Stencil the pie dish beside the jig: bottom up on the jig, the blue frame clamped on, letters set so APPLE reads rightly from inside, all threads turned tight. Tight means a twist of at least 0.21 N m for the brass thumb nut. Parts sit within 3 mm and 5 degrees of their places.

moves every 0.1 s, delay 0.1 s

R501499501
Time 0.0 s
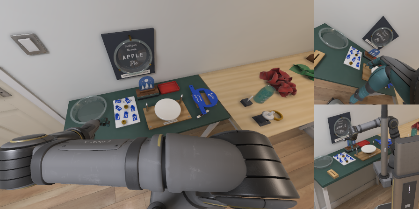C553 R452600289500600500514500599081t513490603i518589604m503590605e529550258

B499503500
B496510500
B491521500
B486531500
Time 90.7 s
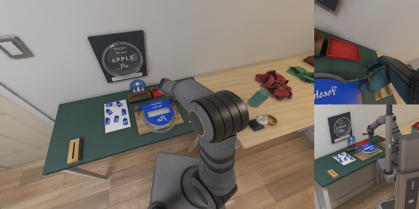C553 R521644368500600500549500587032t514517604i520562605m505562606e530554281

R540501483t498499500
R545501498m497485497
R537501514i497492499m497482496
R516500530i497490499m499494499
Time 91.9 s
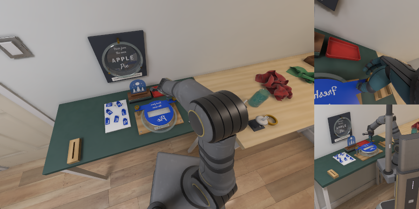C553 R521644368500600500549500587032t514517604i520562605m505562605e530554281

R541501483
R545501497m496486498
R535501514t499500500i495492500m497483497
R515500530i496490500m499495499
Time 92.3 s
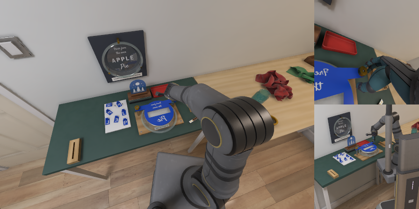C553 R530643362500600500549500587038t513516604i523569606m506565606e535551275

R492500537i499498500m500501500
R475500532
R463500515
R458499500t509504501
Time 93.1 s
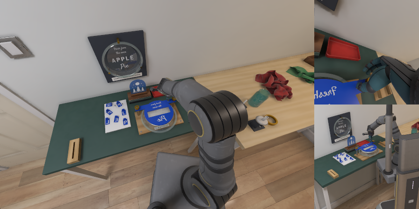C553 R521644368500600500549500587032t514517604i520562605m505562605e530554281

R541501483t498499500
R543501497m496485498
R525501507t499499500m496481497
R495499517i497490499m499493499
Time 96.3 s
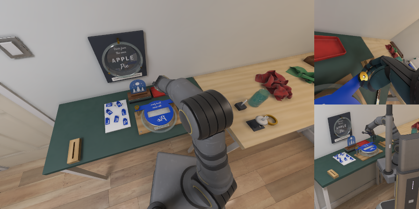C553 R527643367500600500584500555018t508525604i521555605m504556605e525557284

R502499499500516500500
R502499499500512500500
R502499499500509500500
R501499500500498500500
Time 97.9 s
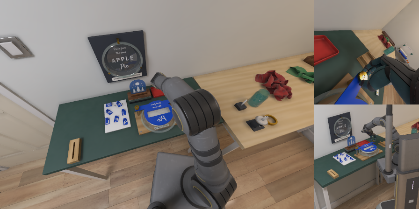C553 R527643367500600500594500535018t510525604i520556605m504555605e522560288

Rt511521492i498487496m500491496
R501499501t504508498i499496499m500497499
Rt499500500i500501500m500501500
Rt500499500i500501500m500501500
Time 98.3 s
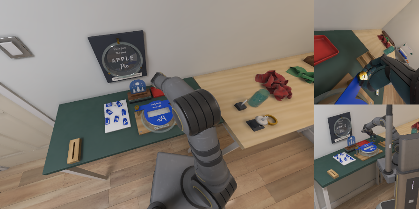C553 R527643367500600500594500535020t510524604i520557605m504556605e522560288

Rt500499500i500502500m500502500
Rt501498500i500502500m500502500
Rt501493500i500505500m500506500
Rt503489500i500508500m500508500
Rt502492500i500505500m501506500
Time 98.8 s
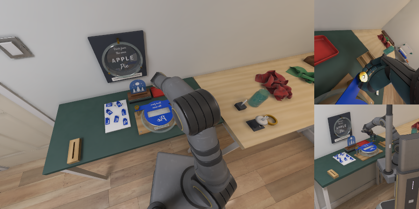C553 R527643367500600500594500534030t510519604i520561605m504561605e522560288

Rt502496500
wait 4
R501500500
hold
R501499500
R500490500
R497481499500498500500
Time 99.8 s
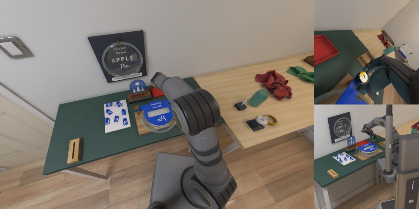C553 R527643367500600500594500534040t512513604i520565605m505565605e522560288

R483477495500490500500
R467478490500480500500
R450484485500469500500
R438489481500462500500
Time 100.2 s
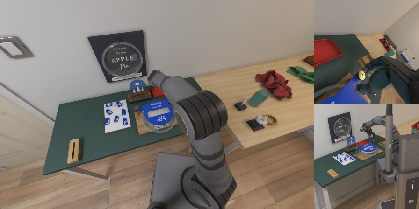C553 R521637365500600500589500545040t512513604i520565605m505565605e523558285

R430494478500457500500
R427496478500455500500
R426497478500454500500
R427498478500455501500
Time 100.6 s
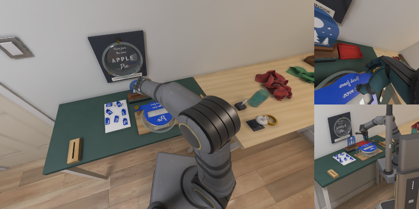C553 R500635359500600500560499580040t512513604i520565605m505565605e524554277

R433500479500458501500
R440502481500462501500
R454505486500468500500
R467507490500476500500
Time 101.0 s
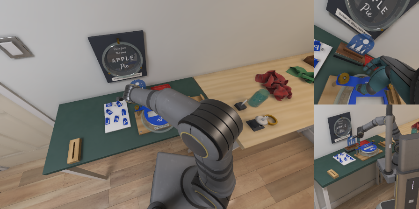C553 R478635353500600500519500598040t512513604i520565605m505565605e524554275

R481506495499485501500
R491504497499492501500
hold
hold
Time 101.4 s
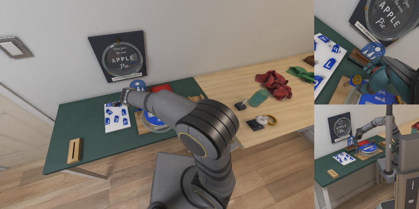C553 R472637351500600500502500600040t512513604i520565605m505565605e523554275

hold
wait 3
R501506501
R501512501
R500518501
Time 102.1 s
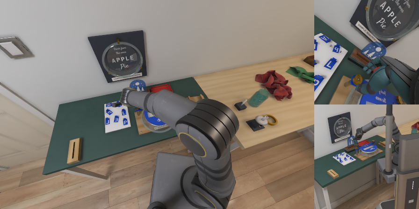C553 R472638351500600500502500600040t512513604i520565605m505565605e523554275

R500518500
R500514500
hold
hold
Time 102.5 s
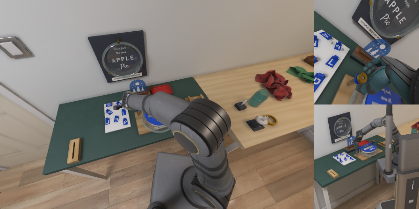C553 R471643351500600500502500600040t512513604i520565605m505565605e521555276

Rt500504500i500497500m500498500
Rt500509500i500492500m500492500
Rt500512500i500488500m500489500
Rt500508500i500492500
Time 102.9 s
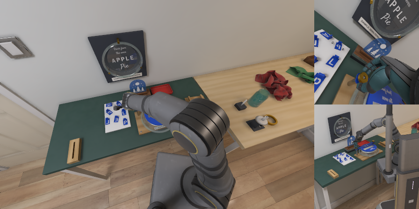C553 R471644351500600500502500600029t512518604i520560605m505560605e520556277

Rt501506499i499497499m500498499
Rt502516495i498494498m500494497
Rt503526490i498488496m499489495
Rt503526490i499487496m499488495
Rt503527489i498485495m499486495
hold
Rt503520493i498489497m500490497
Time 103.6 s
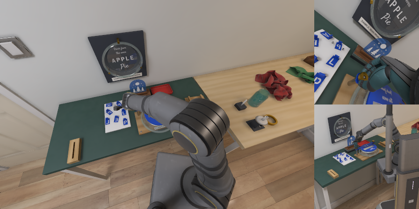C553 R471644351500600500502500600020t512524604i520555605m504556605e520556277

Rt503519494i499490497m501491497
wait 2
R501499501501506500500
R501499500501512500500
R501499500500516500500
R501499500500518500500
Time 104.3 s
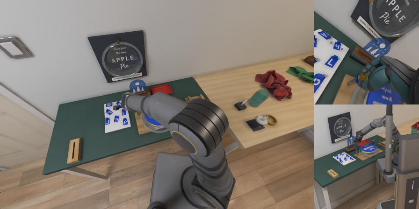C553 R471644351500600500506500600020t512523604i520555605m506556605e520556277

R502499501500517500500t504521493m499490496
R502499501500516500500t506524491i498489496m499488495
R502499501500515500500t507527489i498488496m499487494
R502499500500514500500t508528489i498487496m499486494
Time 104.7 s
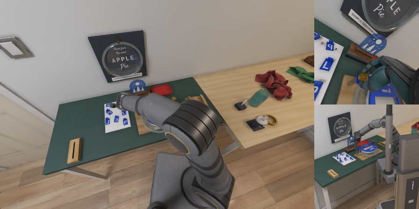C553 R471644351500600500524500597020t509523604i520554605m506556605e517557277

R502499500500513500500
R502499500500512500500t510528489
R502499500500510500500
R502499500500507500500
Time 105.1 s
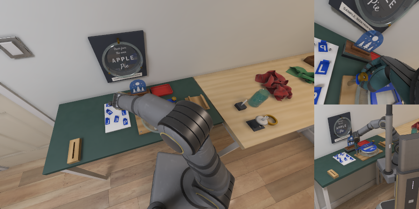C553 R471644351500600500538500593019t508524604i521554605m506556605e514559278

R502499500500505500500
R502499500500504500500t511528488
R502499500500504500500
R502499500500504500500
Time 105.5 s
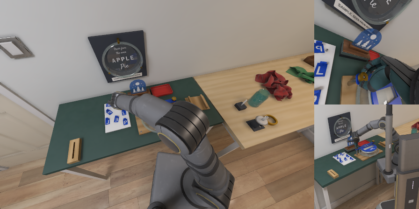C553 R471644351500600500543500590019t509524604i521554605m506556605e513560278

R502499501500504500500
R502499501500504500500t512528488i496487495
R502499501500504500500
R502499501500504500500
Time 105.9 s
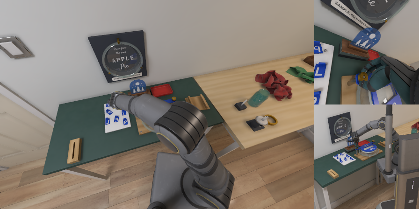C553 R471644351500600501547500588019t509524604i521554605m506556605e513560279

R502499501500504500500
R502499501500504500500
R502499500499504500500
R502499499500504500500t502526489
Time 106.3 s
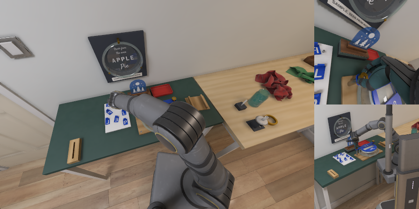C553 R471644351500600501550500587017t518525604i520554605m505556605e512561279

R502499500500504500500
R503499499500504500500
R503499499500504500500t501525489
R503499499500504500500
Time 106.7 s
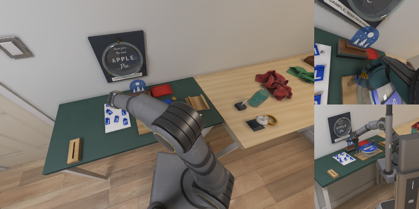C553 R471644351500600501553500585017t518525604i520554605m505556605e511561279

R503499500500506500500
R503499500499507500500t500525489
R503499499499506500500
R503499499
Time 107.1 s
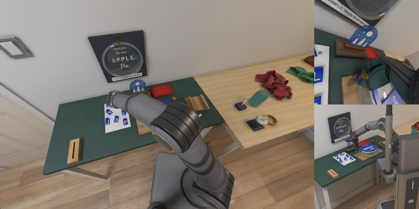C553 R471644351500600501557500582017t517525604i520554605m505556605e511562280

hold
Rt500525489
hold
hold
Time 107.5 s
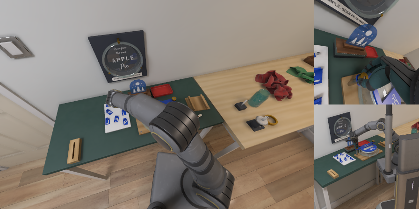C553 R471644351500600500560500580017t516525604i520554605m505556605e510562280

R501499500500500500500t499525489i499488496
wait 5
Rt498525489i497489496
hold
Rt498518494i498492498m500490496
R503499499t500505499i500498500m500497499
R504499499500501500500t501499500i501500500m500501500
Rt501499500i501501500m500501500
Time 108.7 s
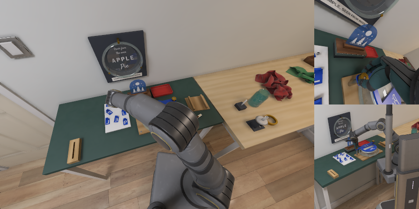C553 R471643351500600500560500580019t515524604i520554605m506557605e510563280

R503499499t500499500i500502500m500502500
Rt499499500i500502500m500502500
Rt498494500i500506500m500506500
Rt497489500i499510500m500508500
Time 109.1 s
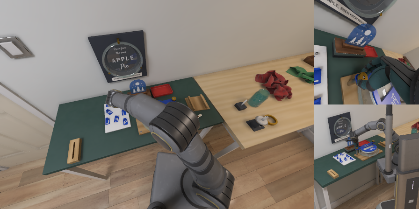C553 R472643351500600500561500579024t516522604i521556605m505559605e510562280

Rt497491500i499508500m500505500
Rt498496500
hold
hold
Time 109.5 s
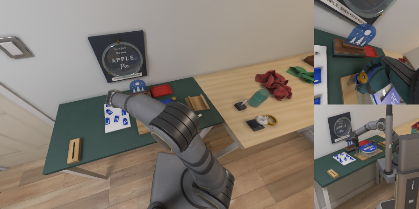C553 R471643351500600500561500579040t513513605i520566605m506565605e510562280

hold
hold
R501500500
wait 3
R500500501500491500500
R500500501500482500500
R500500501500473500500
R501499500500468500500
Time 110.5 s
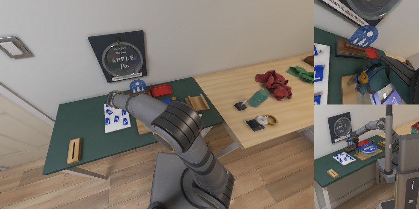C553 R471644351500600500552500585040t513513605i520566605m506565605e511562280

R501499500500464500500
R501499500500463500500
R501499500500466500500
R500499500500471500500t500504500i500497500m500497500
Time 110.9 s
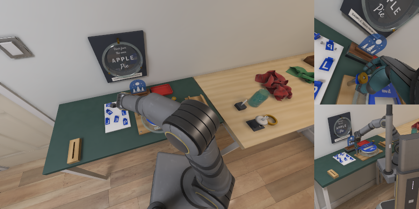C553 R471644351500600500517500599040t513513605i520566605m506565605e517557277

R501500500500480500500t500510500i500491500m500491500
R501499500t500513500i500488500m500488500
Rt500503500i500497500m500498500
Rt501511497i499495498m500495498
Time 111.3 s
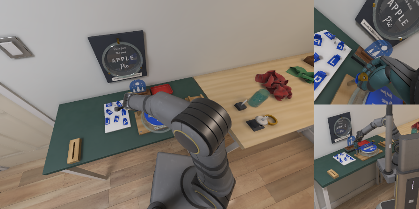C553 R471644351500600500495500600023t513521605i520556606m506557606e521555277

Rt502521493i499491497m499491496
Rt503528489i498487496m499487495
Rt502524491i499490497m499489495
Rt502526489i498490497m500488495
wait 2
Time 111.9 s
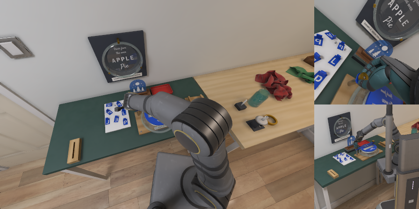C553 R471644351500600500495500600018t513524604i519554605m505556605e521555277

R502499501500506500500
R502499501500512500500
R502499501500517500500
R502499501500518500500
R502499501500517500500
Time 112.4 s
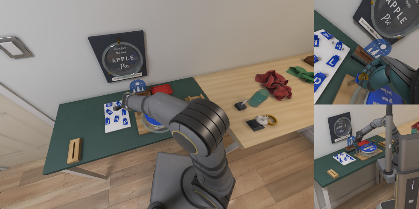C553 R471644351500600500504500600019t512524604i519554605m506557605e520556277

R503499501500516500500
R503499501500515500500
R503500501500515500500t507525490m498486494
R504499501500512500500
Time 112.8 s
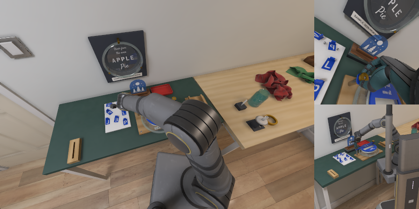C553 R471644351500600500520500598018t509525604i520554605m506558605e517557277

R504499501500509500500
R504499501500507500500t510525490m499485494
R504499501500506500500
R504499500500505499500
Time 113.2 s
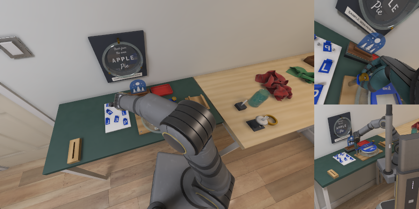C553 R471644351499600500530500595018t508525604i520553604m505558605e516558278

R504499500500505499500t511525490
R504499500499505499500
R501499500500499500500
Rt512525489
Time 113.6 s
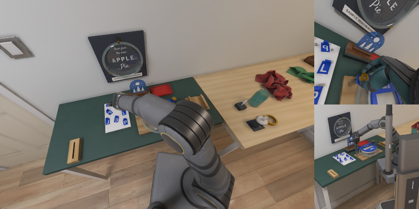C553 R471644351500600501533499594018t509525604i520553604m506558605e515559278

hold
hold
hold
R502499500500504501500
